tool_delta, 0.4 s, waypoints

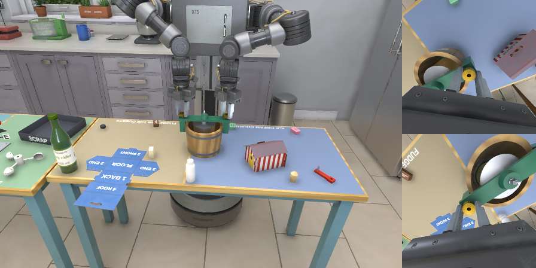R -78 519 1027, 0 100 0, 89 0 -45, 28. L 114 519 1016, 0 100 0, 70 0 -71, 28. Base. Camera 702, 0 52 85, 100 -1 0

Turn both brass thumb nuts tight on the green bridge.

R499500501500500590498 L500500500500500589498 B500500499
